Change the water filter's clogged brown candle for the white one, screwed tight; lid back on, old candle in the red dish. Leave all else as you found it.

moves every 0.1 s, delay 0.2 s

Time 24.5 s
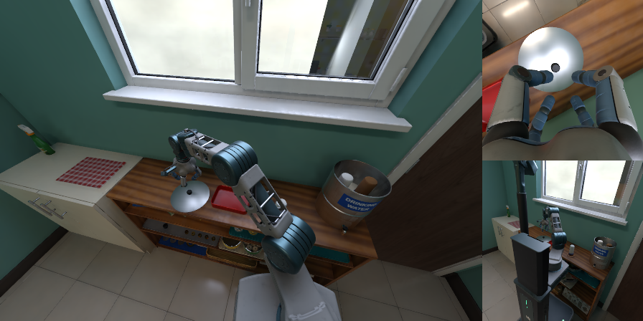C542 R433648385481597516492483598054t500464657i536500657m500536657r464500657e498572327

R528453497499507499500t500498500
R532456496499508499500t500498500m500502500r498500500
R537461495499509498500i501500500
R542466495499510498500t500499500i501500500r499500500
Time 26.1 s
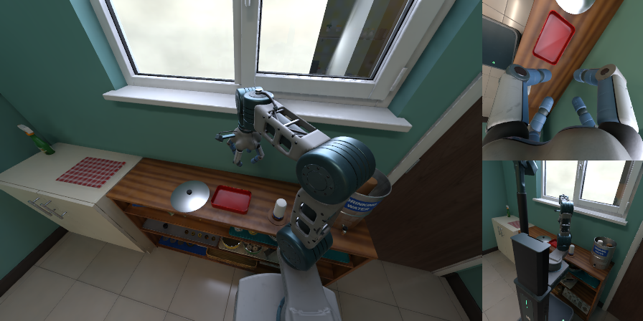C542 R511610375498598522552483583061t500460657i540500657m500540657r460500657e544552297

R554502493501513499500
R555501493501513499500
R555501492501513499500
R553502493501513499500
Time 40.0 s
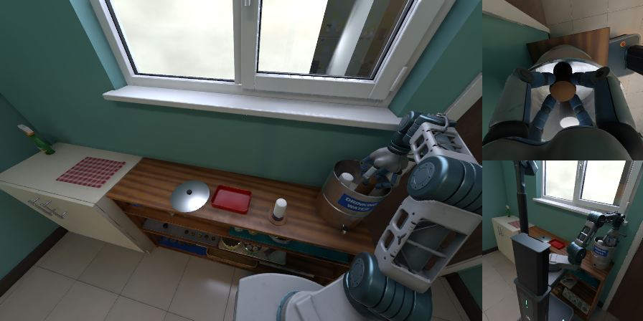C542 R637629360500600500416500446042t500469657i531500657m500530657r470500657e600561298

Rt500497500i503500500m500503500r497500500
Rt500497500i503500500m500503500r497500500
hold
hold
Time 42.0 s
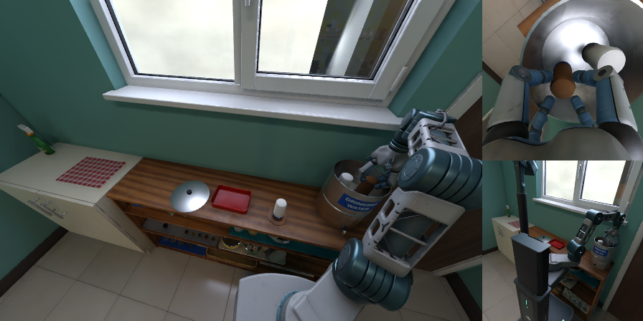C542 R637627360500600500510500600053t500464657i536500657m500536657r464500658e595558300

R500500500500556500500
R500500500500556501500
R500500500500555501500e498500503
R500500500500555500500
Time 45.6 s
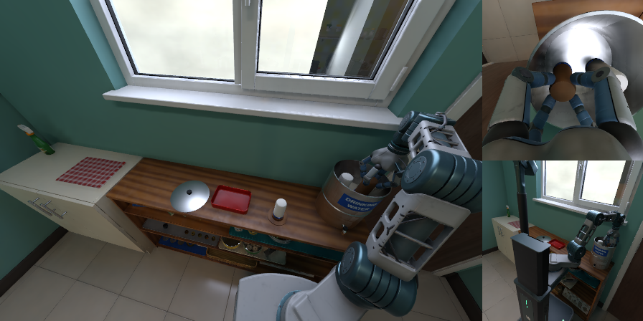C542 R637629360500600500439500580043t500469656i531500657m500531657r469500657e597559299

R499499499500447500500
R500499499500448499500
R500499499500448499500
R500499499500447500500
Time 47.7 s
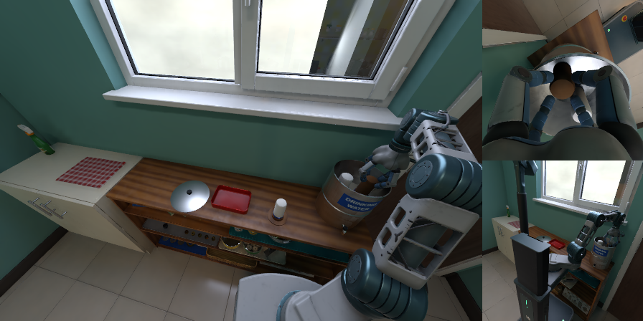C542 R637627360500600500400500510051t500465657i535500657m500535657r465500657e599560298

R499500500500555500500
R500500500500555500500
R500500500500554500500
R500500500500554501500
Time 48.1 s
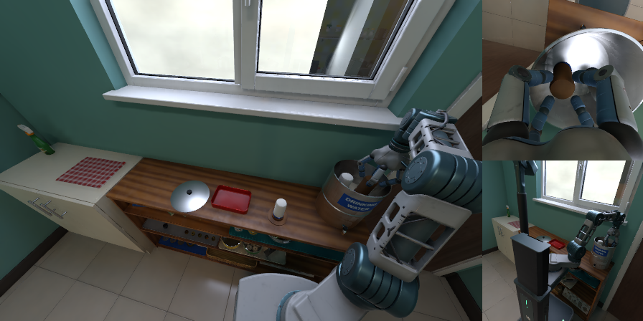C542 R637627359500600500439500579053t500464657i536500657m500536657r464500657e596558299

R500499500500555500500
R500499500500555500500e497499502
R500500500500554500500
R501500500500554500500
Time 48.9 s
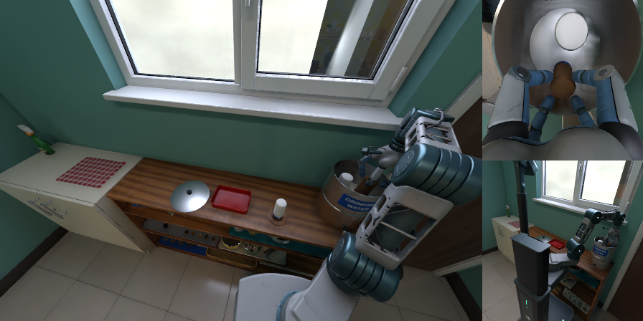C542 R637627359500600500584500555053t500464657i536500657m500536657r464500657e592557303

R500500501501555500500
R500500500500555500500
R500500500500554500500
R500500500500554500500
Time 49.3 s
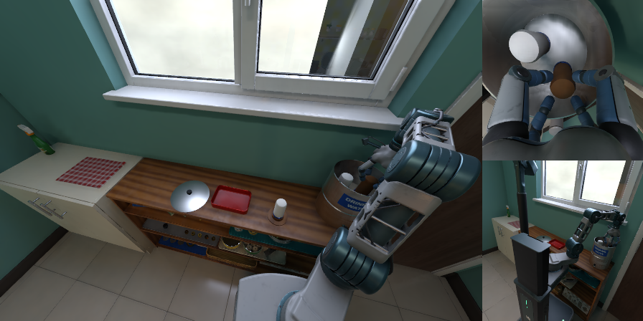C542 R637627360500600500597500476053t500464657i536500657m500536657r464500657e590557305

R500500499500555500500
R500501500500555500500e497500503
R500501501500554500500
R500501500500554500500
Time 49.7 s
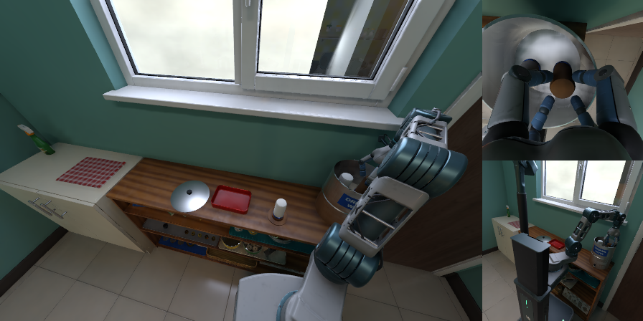C542 R637627359500600500548500412053t500464657i536500657m500536657r464500657e587557307

R499501500500552500500
R499503500500540500500
R500504500500526500500
R500503500500513500500
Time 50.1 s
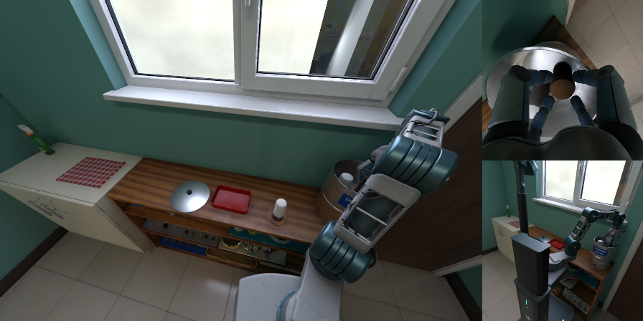C542 R637627360500600500470500405053t500464657i536500657m500536657r464500657e585558309

R500501500
hold
hold
R500500500500498500500t500504500i497500500m500496500r504500500
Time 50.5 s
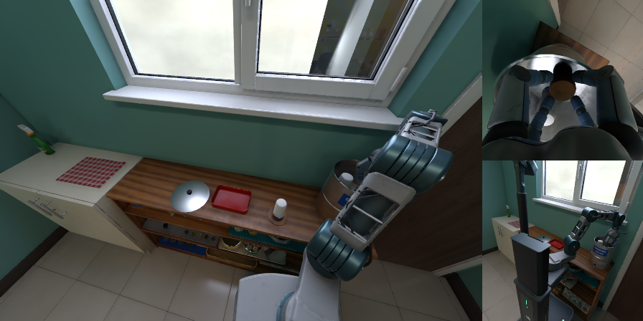C542 R637629360500600500448500415053t500464657i536500657m500536657r464500657e585558310

R500500500500496500500
R501500500500495500500r504500500
R500500500500490500500t500499500i497500500m500496500r504500500
R500500499500474500500i497500501m500501500r499500500
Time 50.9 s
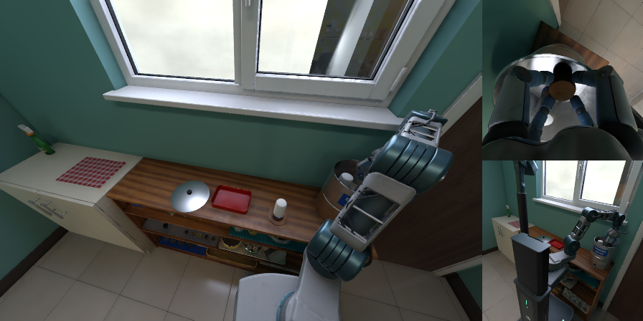C542 R637629360500600500450500413048t500466657i534500657m500534657r466500657e585558310

R500500499500456500500i497500501m500501500r499500500
R500500500500448500500i501500500m500499500r501500500
R500500501500447500500t500509497i488500495m500486495r515500495
R499500500500447500500t500518493i475500488m500473488r528500488
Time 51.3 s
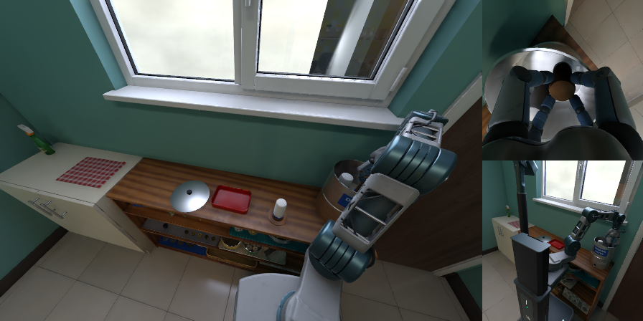C542 R637629359500600500486500401049t500465657i532500658m500533657r466500658e586558309

R500500500500447500500t500523490i466500482m500466482r536500481e507499493
R500499500500446500500t500521491r534500482
R500499500500446500500
R499499500500447500500
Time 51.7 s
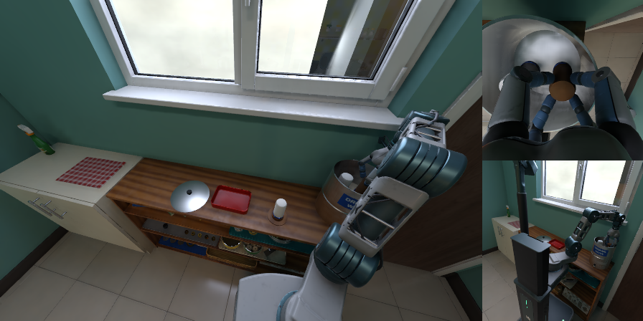C542 R637629359500600500569500427043t500468656i531500657m500530657r469500657e589557306

R499499500500447500500
R499499500500447500500
R499499500500447500500
R499499500500446500500
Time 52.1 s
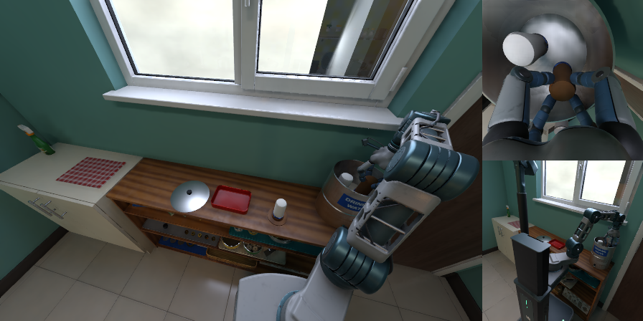C542 R637629360500600500600500499043t500468656i531500657m500530657r469500657e591557304

R499499499500446500500
R499498499500447500500e508502493
R499498499500447500500
R499498499500447500500
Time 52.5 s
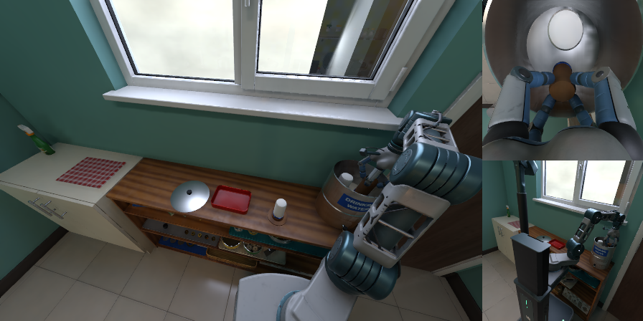C542 R637629360500600500577500564043t500468656i531500657m500530657r469500657e592557303

R499497499500447500500
R499497499500446500500
R499497499500446500500
R499496499500447500500
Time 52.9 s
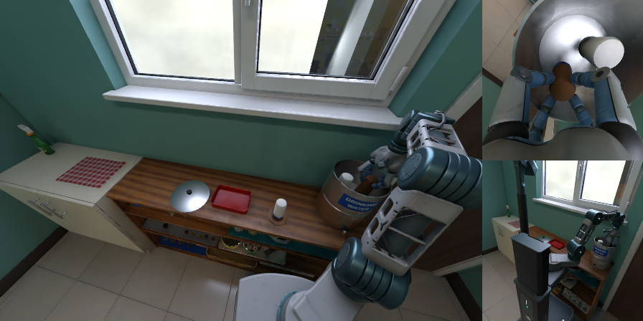C542 R637628360500600500508500600043t500468656i531500657m500530657r469500657e595558300

R500496499500447500500
R500496499500447499500
R500495499500447499500
R500495499500447500500
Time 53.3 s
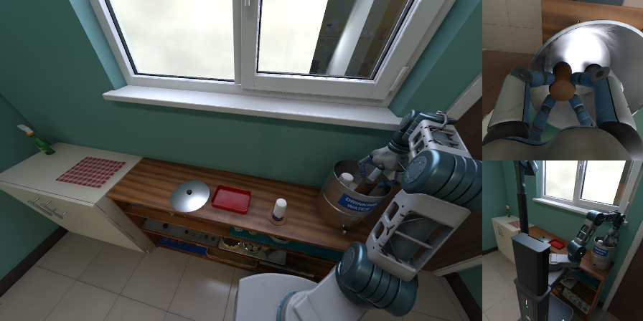C542 R637628360499600500433500574043t500468656i531500657m500530657r469500657e597559299

R500495499500450500500
R500495499500469500500
R500495499500489500500
hold
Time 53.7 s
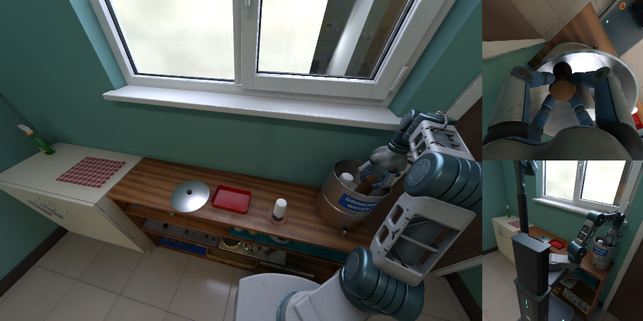C542 R636628360500600500400500506043t500468656i531500657m500530657r469500657e598560299

hold
Rt500515494i475500489m501475488r526500488
Rt500505498i491500497m500491497r509500497
Rt500499500i501500500m500501500r499500500
Rt500497500i503500500m500503500r497500500
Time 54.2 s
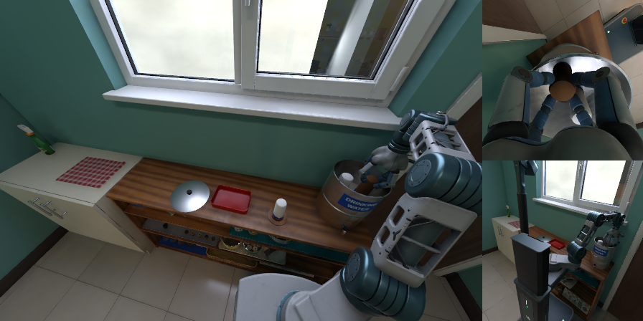C542 R636628359499600500400499496044t500468656i531500657m500530657r469500657e598560298

hold
R500500499500500500500
R500501500500501500500t500501500
R499499500500508500500t500499501i502500500m500503500r497500500
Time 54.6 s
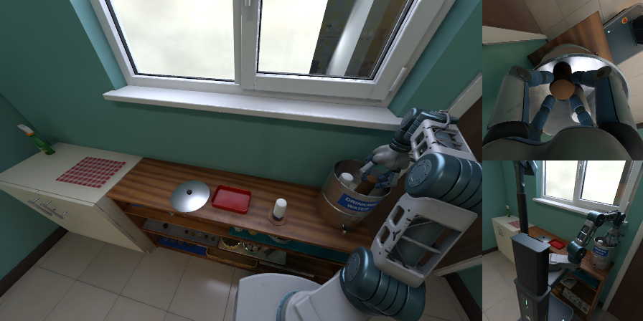C542 R637626360500600500400500496049t500465656i534500657m500533657r466500657e599560299

R499498500500518500500t500501501i501500500m500502500r499500500
R500499500500534500500t500500501r499500500e500500500
R500500500500547500500t500500501
R500500500500552500500t500499500
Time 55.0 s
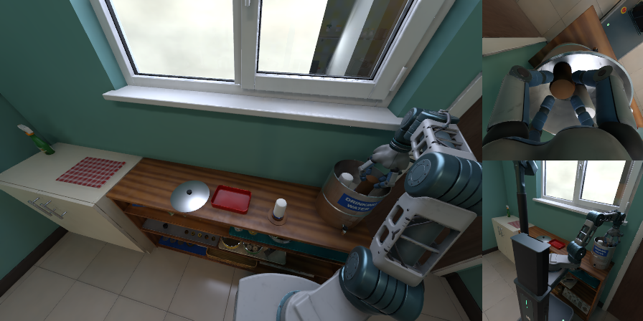C542 R637626360500600500401500516051t500465657i535500657m500535657r464500657e598559298

R499500501500554500500
R500500500500554501500
R500500499500554501500
R500500500500554500500
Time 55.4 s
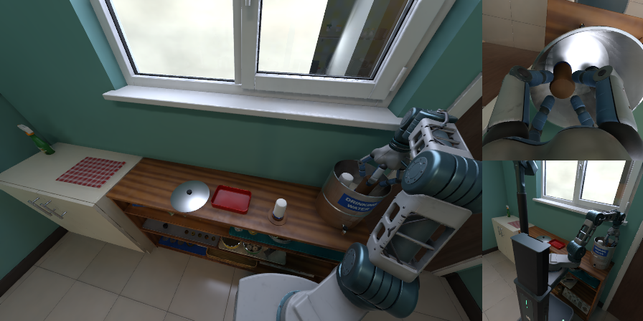C542 R637626360500600500450500587052t500464657i535500657m500535657r464500657e597558300

R499500501500554500500
R500500500500554500500
R501500499500554500500
R500501500500554500500
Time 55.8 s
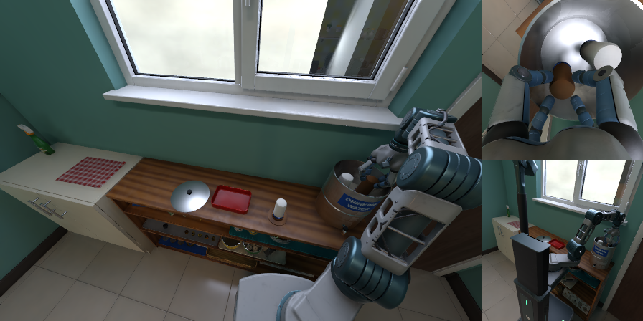C542 R637626360500600500529500596052t500464657i535500657m500535657r464500657e594558301

R500501500500554500500
R500501500500554500500
R500501500500551500500e498500502
R500502500500539500500
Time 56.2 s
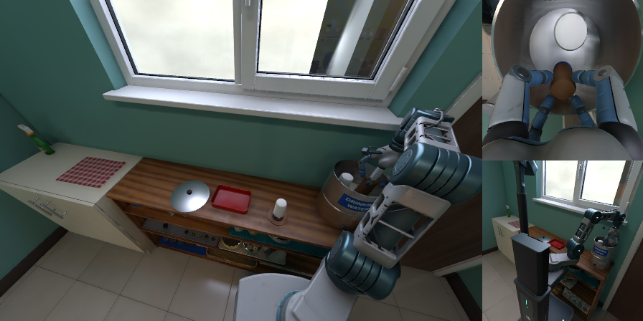C542 R637627359500600500589500545052t500464657i535500657m500535657r464500657e591557304

R500503500500525500500t500504500i496500500m500496500r505500500
R500503500
R499502500500500500500t500504500i496500500
R500501499500495500500t500501500i499500500m500499500r501500500
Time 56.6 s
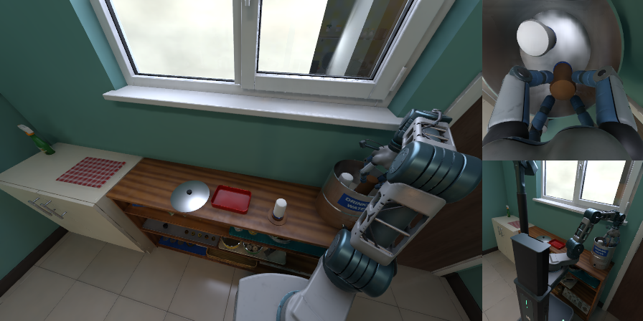C542 R637628360500600500600500505048t500467657i534500657m500534657r467500657e591557304

R500501500500491500500t500508497i487500495m500487495r513500495
R500501500500475500500t500517493i474500488m500475489r526500488
R500500500500458500500t500522489i466500482m500466482r534500482
R500500500500450500500t500521490i467500483m500467483
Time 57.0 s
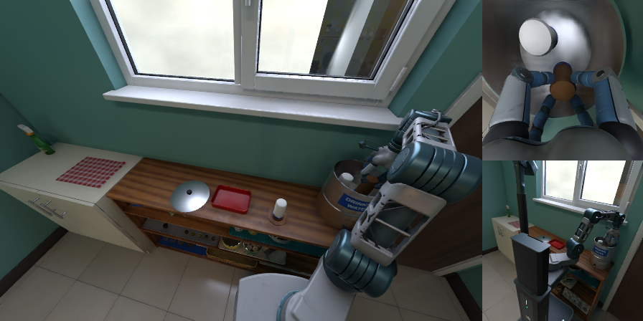C542 R637628360500600500599500517045t500468657i532500657m500532657r468500657e591557304

R500499500500449500500
R500499500500449500500
R500499500500449500500
R500498500500449500500
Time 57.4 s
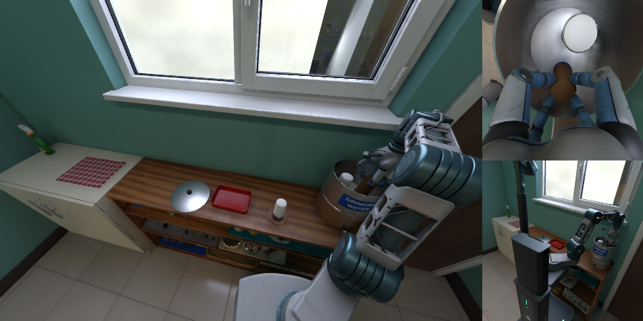C542 R637628360500600500562500579043t500469656i531500656m500531656r469500657e593557302

R500498500500449500500
R500498500499449500500
R500498499499449500500
R500498500500450500500
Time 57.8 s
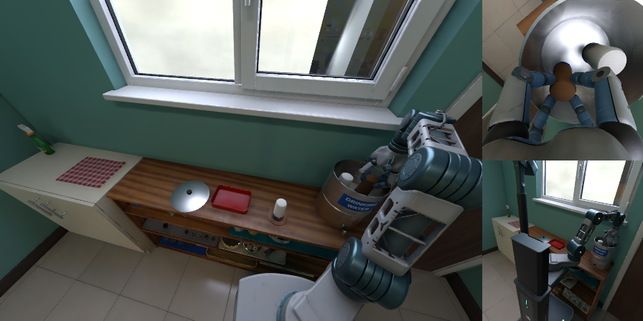C542 R637628360500600500490500599043t500469656i531500656m500531656r469500657e595558301

R500498500500450500500
R499499500500449500500e506502495
R499498500500449500500
R500498499500450500500
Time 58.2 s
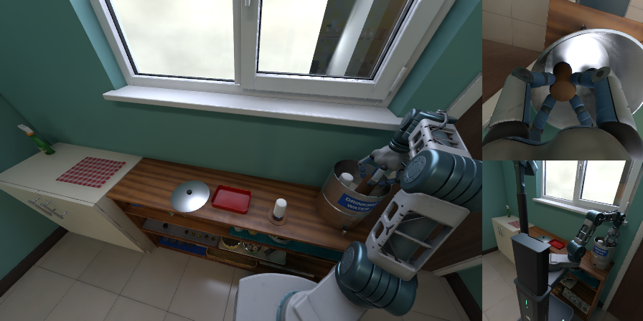C542 R637627360500600500424500565043t500469656i531500656m500531656r469500657e597559300

R500498500500453500500
R500499501501470500500
hold
R500499499500499500500
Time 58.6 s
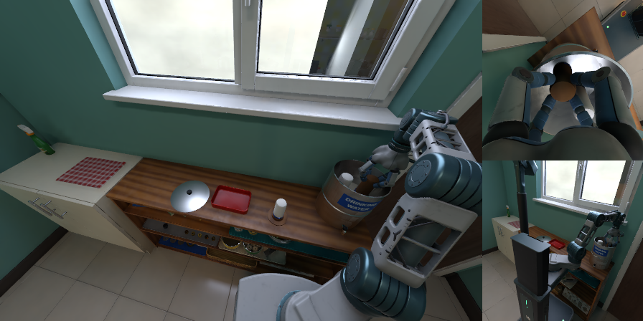C542 R637627360500600500400500500043t500469656i531500656m500531656r469500657e599560299

hold
hold
R499491500
R499482499501500499500
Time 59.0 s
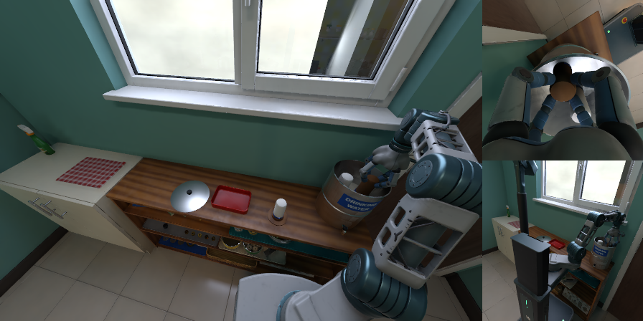C542 R637627359500600500400500496043t500469656i531500656m500531656r469500657e599560298

R497475495505500497500
R495471491508500495500
R493467487511500493500
R490467486513500492500
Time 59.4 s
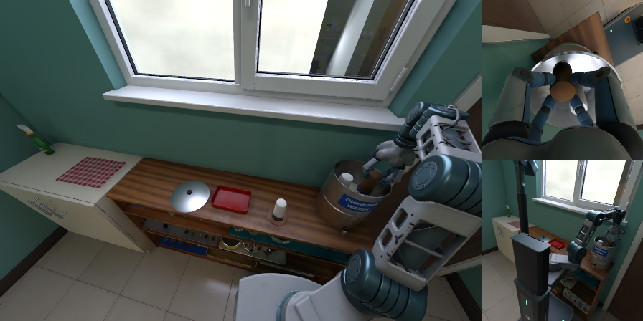C542 R636619358503600505400503496043t500469656i531500656m500531656r469500657e597558295

R490467485513500492500
R491468485512500493500
R493473488511500494500
R494478490509500495500
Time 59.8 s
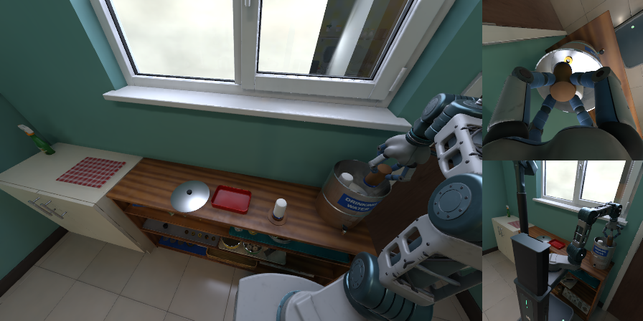C542 R632603352516595525401517498043t500469656i531500656m500531656r469500657e586552274

R496483493507500496500
R497488495505500497500e496501484
Re499501490
R499498499
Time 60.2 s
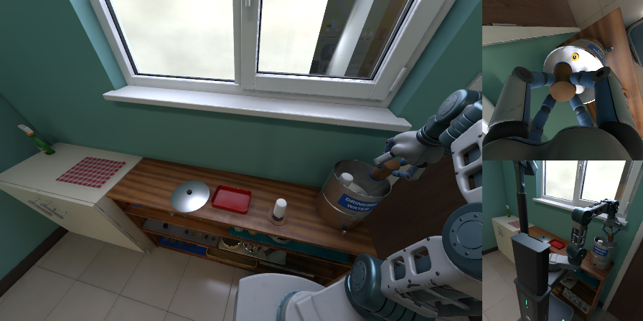C542 R630596349521591535403523501043t500469656i531500656m500531656r469500657e582552266

hold
hold
R491499500500497500500
R480499502500493500500
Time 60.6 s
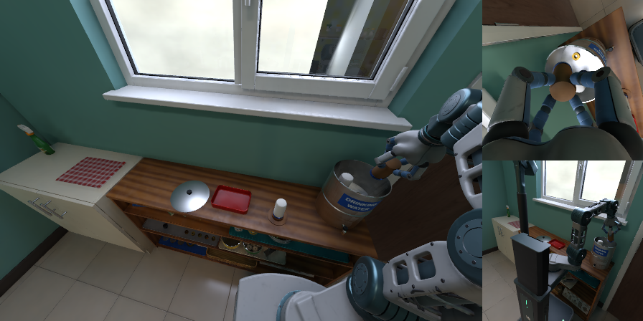C542 R630595349522591536403523501043t500469656i531500656m500531656r469500657e582552264

R469499503500490500500
R462500504500488500500
R455500504501486500500t500519492i468501484r533501483
R450500505501484500500i468501484r533501483
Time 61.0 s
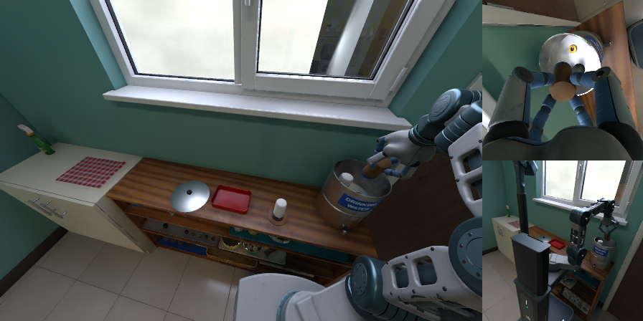C542 R618595350517591539404523487043t500469656i531500656m500531656r469500657e580552260

R448500505501484500500i468501484r533501483
R448502506501484500500i468501484r532501483e504502491
R448505506501484501500i468501484r532501483e507502494
R450508506502485502500i468501484r533501483
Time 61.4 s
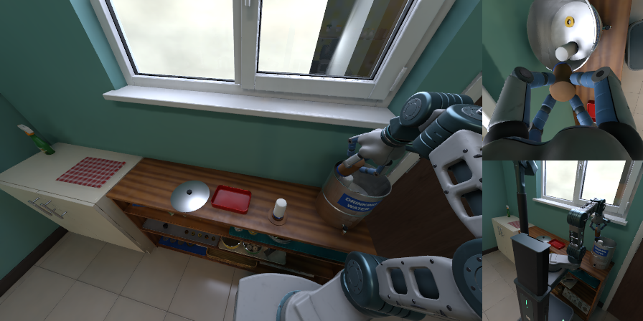C542 R599595353509590543408524468043t500469656i531500656m500531656r469500657e579553256

R450511507502485502500i468501484r533501483
R450514507502486503500i468501484r533501483
R451516507502486503500i468501484r533501483
R452518507502487503500i468501484r533501483
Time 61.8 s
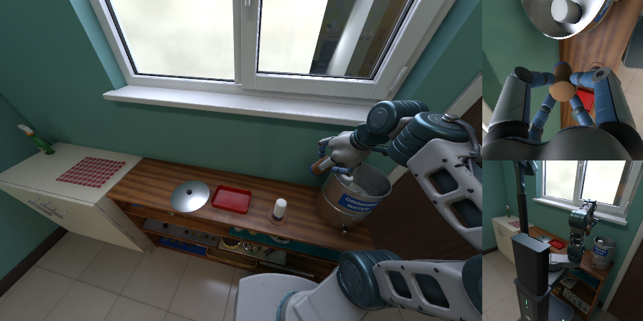C542 R576600356498589546417524449043t500469656i531500656m500531656r469500657e581555255

R452519508502487503500i468501484r533501483
R453519508502487504500i468501484r533501483
R453518507503487504500i468501484r533501483
R453519507504488503500i468501484r533501483
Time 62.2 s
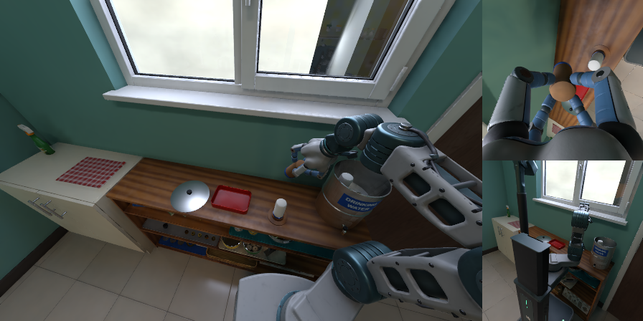C542 R555608359485587546428523434043t500469656i531500656m500531656r469500657e583555258

R453519508504488503500i468502484r533501483
R453519508504488503500i468502484r533502483
R454520508505488503500i468502484r533502483
R454520508506488504500i468502484r533502483
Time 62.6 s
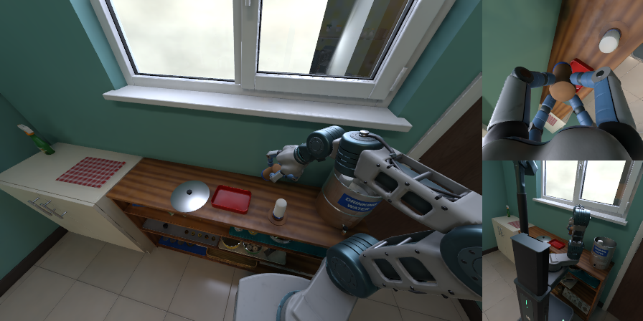C542 R534616362473584547441523423043t500469656i531500656m500531656r469500657e582554265

R455524508506487504500i468502484r533502483
R458528507507487504500i468502484r533502483
R462533507508486503500i468502484r533502483
R466537507509486504500i468502484r533502483
